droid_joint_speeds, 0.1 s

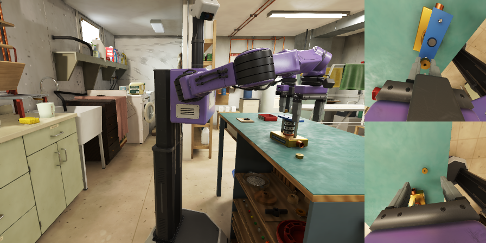R joints 105 43 87 98 -39 -118 -19, 509 -169 166, 0 0 -100, -92 -40 0, 76. L joints 126 28 62 98 92 94 152, 490 90 160, 0 0 -100, -85 -52 0, 25. Torso joints 741. Base. Camera 260 -957 307, -28 93 -22, 96 29 0

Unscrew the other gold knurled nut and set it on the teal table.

[-0.01, -0.66, 0.00, -0.31, -0.01, 0.13, 0.27, 0.19, 0.06, 0.46, -0.20, 0.11, -0.11, 0.03, -2.35, 1.00, 0.004, 0.000, 0.000, 0.00]
